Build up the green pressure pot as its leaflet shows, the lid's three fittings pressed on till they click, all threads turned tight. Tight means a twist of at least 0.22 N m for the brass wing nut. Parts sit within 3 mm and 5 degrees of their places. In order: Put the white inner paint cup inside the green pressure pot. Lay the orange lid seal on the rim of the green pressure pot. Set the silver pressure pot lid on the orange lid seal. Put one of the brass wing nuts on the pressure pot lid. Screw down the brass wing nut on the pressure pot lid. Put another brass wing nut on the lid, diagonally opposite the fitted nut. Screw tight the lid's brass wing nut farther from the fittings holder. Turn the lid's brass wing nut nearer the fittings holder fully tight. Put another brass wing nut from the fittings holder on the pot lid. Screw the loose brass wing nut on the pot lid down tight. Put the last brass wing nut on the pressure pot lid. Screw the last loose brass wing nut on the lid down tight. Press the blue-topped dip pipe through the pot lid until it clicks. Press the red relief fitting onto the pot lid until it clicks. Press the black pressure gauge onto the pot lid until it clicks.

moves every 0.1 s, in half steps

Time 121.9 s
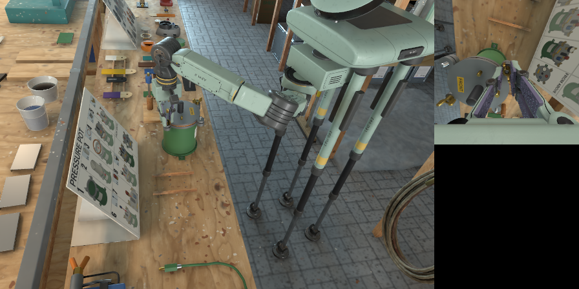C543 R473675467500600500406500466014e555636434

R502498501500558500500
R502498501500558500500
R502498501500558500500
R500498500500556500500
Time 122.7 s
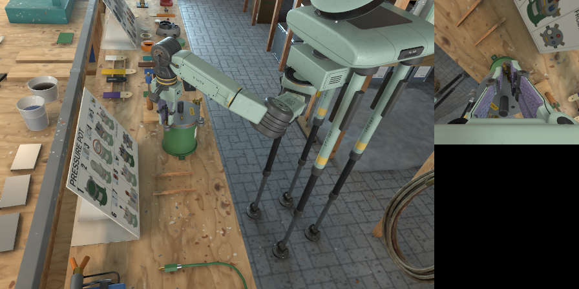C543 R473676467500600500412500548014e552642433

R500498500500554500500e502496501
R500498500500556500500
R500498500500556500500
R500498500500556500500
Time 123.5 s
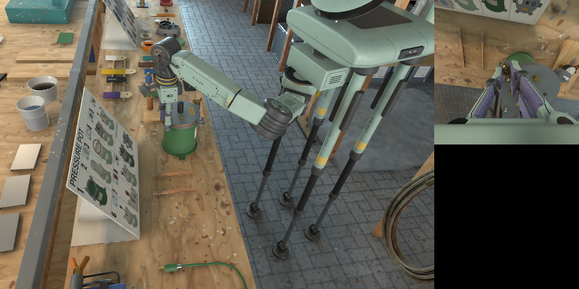C543 R473676467500600500471501596014e552642433

R500498500500522500500
R500498500500520500500
R500498500500520500500
R500498500500520500500
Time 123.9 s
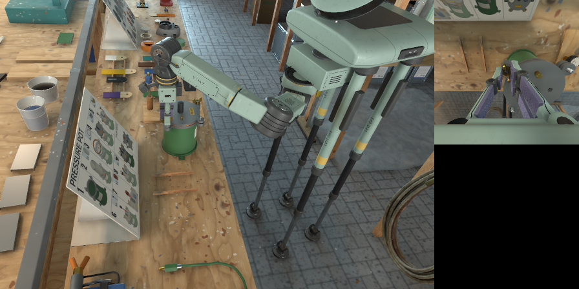C543 R473676467500600499485501599014e552642433

R500498500500520500500
R500500500500494500500
hold
hold
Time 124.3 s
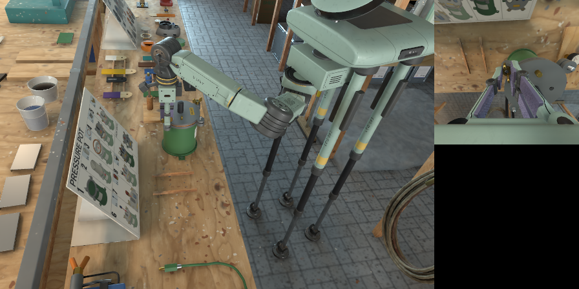C543 R473676467500600499487501599014e552642433

hold
hold
R500500500500514500500
R500498500502530501500
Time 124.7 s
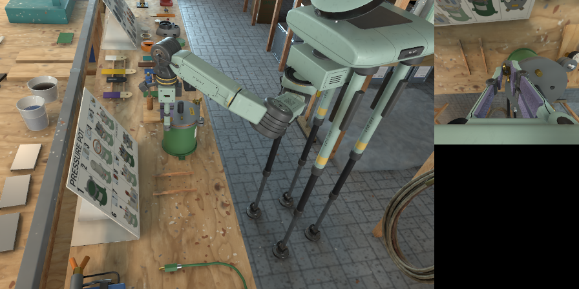C543 R473676467500600499493501600015e552642433

R500498500502534501500
R500498500500530500500
R500498500500520500500
hold
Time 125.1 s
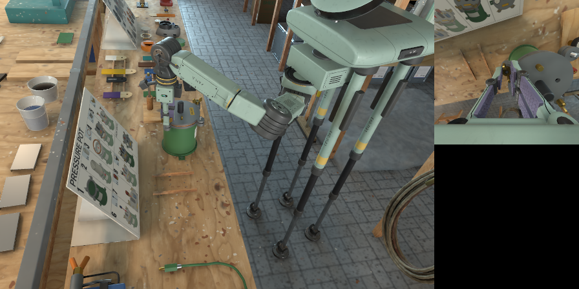C543 R473676467500600499508501600015e551643432

hold
R500498500502504501515
hold
hold
hold
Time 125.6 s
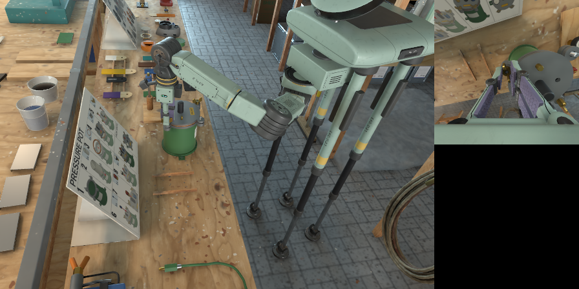C543 R473676467500600500509500600015e552643432

hold
hold
R500500500
hold
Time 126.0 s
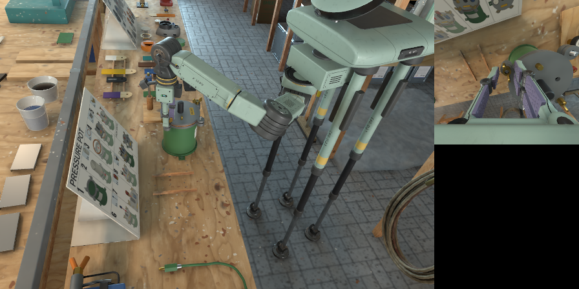C543 R473675467500600500510500599030e552643432

R500496500
R500472500500498500500
R504448506500494500500
R525436531498484499500
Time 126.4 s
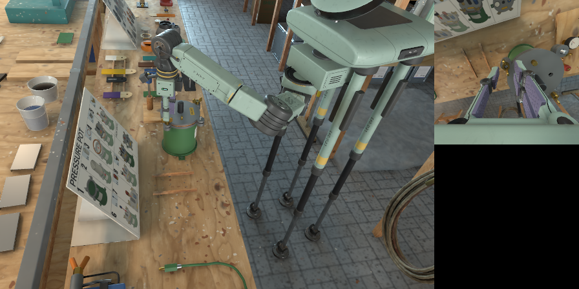C543 R474668468500600500507500600030e551640434

R545440557498474499503
R562462579500470500500
R571490589501472498500
R574506592501472498500
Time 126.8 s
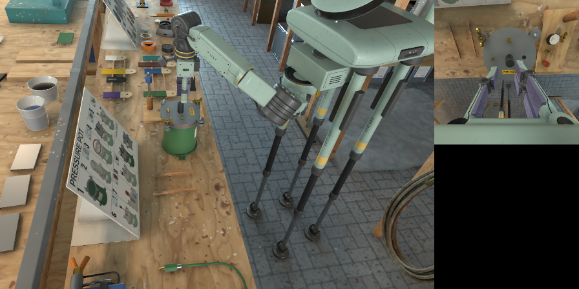C543 R487661486500600499486501599033e556632436

R567516588501474498500
R555538570503476499500
R536558546503482499500
R517560522503488499500
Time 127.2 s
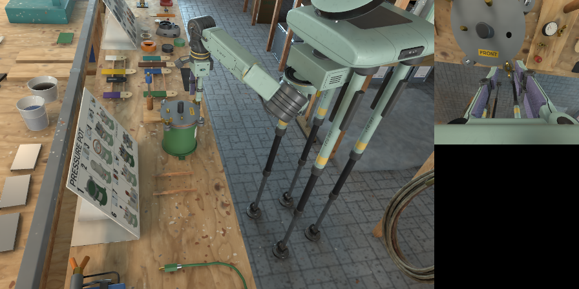C543 R498671499500600499470501595033e559629436

R505546508503492499467
R501526503e497516492
hold
hold
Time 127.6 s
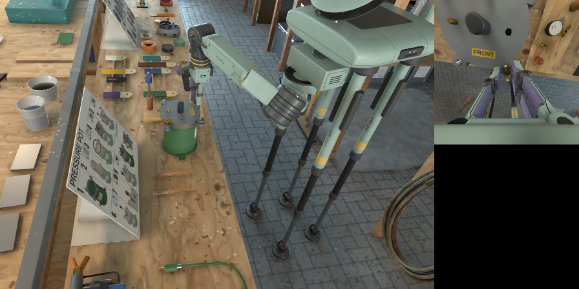C543 R498675499500600500468500595018e559631435

hold
hold
hold
hold
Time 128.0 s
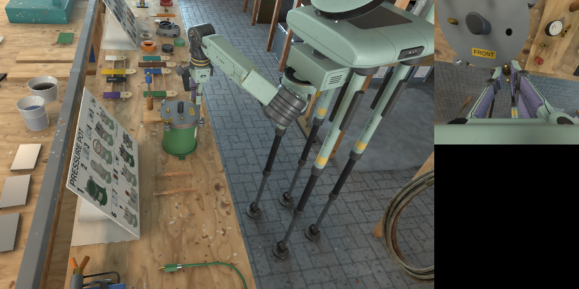C543 R498675499500600500468500595015e559631434

hold
hold
R500500500500520500500
R500500500500542500500
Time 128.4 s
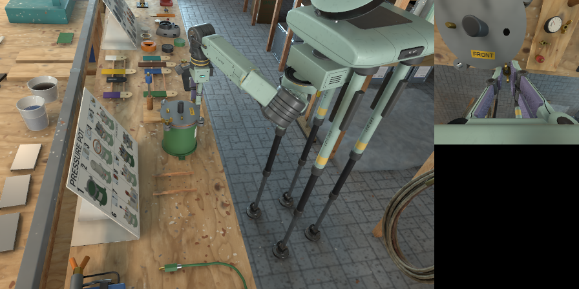C543 R498675499500600500473500596015e558632434

R500500500500560500500
R500500500500574500500
R500500500500578500500
R500500500500580500500
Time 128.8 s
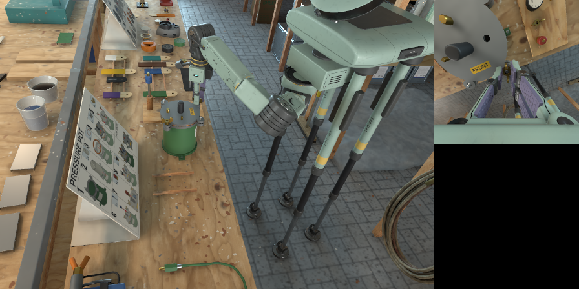C543 R498675499500600500532500595015e554640433

R500500500500582500500e492512499
R500500500500580500500e498502499
R500500500500580500500e502496501
R500500500500582500500e500500500
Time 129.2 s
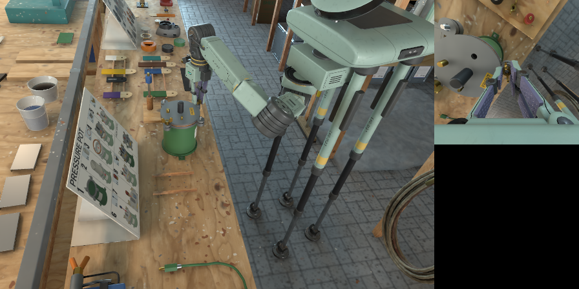C543 R498675499500600500581500559015e552641433

R500500500500580500500e502498501
R500500500500580500500e498504499
R499500502500572500500e502496501
R499500502500564500500e502496501
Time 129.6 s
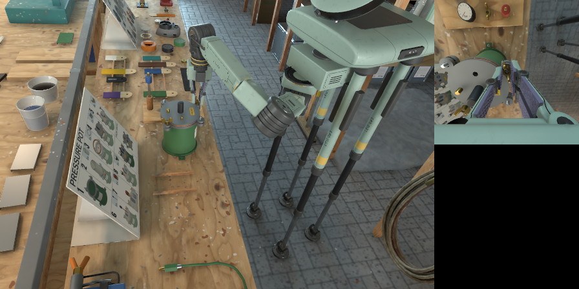C543 R498675499500600500600500507015e553641433

R499500502500556500500
R500500500500554500500e494508500
R500500500500540500500e504494500
R499500502500526500500e506490500
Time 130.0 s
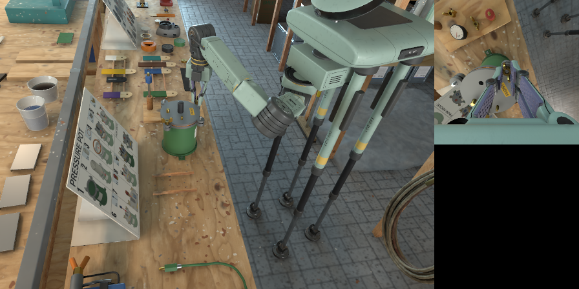C543 R498675499500600500597500474014e552641433

R499500502500522500500
R499500502500522500500
R500500500500520500500
R500500500500520500500
